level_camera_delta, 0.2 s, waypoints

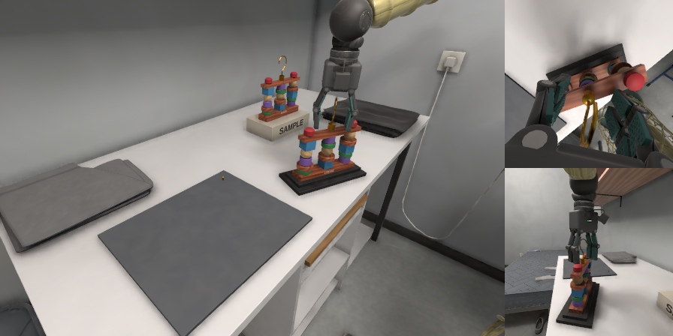R 211 256 660, 0 100 0, 98 0 -21, 66. Camera 1204, 1 52 86, 100 -1 0

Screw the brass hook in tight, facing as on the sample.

R500499501500457500500
